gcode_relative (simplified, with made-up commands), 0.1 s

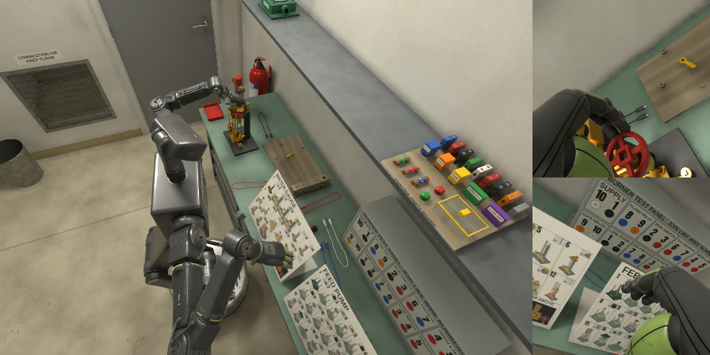R 303 -315 1205, 0 0 -100, 100 1 0, 96, tips 15 -12 123, 21 106 124, 4 106 125, -13 107 122, -28 104 102. L 297 533 1113, -1 0 -100, -97 -26 1, 48, tips 14 -14 124, 24 -76 125, 7 -78 125, -10 -43 56, -22 -42 51. Base. Camera 189 -643 2114, 14 59 -80, 98 -18 4

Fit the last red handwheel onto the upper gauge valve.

T1 G91 G1 X0.3 Y0.3 Z0.0
T2 G91 G1 X0.0 Y0.0 Z0.0 A-0.2 B-0.1 C-1.2 S33.3
